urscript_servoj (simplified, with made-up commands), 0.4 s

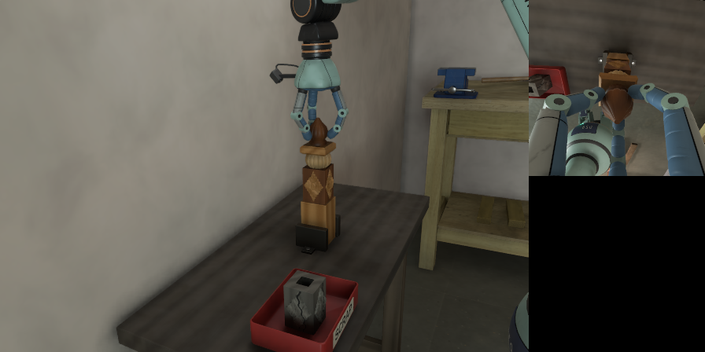R joints 32 11 93 6 67 94, 396 -240 255, -1 0 -100, -61 -79 0, 38, tips 0 -26 146, 25 11 146, -22 16 146. Torso joints 168. Camera 233 638 469, 29 -90 -33, -95 -29 -5
servoj([0.5605, 0.1933, 1.6244, 0.1084, 1.1727, 1.6376])
rq_move(187)
set_thumb([0.000, -0.026, 0.146])
set_index([0.025, 0.011, 0.146])
set_middle([-0.022, 0.016, 0.146])
set_torso([0.168])

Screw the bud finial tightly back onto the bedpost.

servoj([0.5659, 0.1697, 1.5697, 0.1032, 1.2455, 1.6390])
rq_move(115)
set_thumb([0.000, -0.046, 0.146])
set_index([0.040, 0.022, 0.146])
set_middle([-0.041, 0.024, 0.146])
